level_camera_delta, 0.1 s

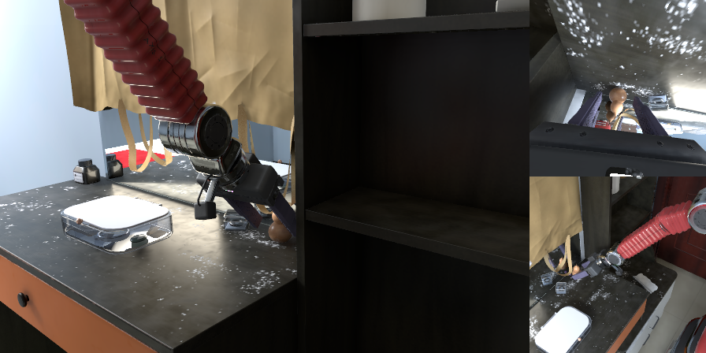R 8 308 834, 39 72 57, -82 0 57, 74. Camera 348, -1 26 97, 100 3 0

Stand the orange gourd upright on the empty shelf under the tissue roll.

R508513512500500500487
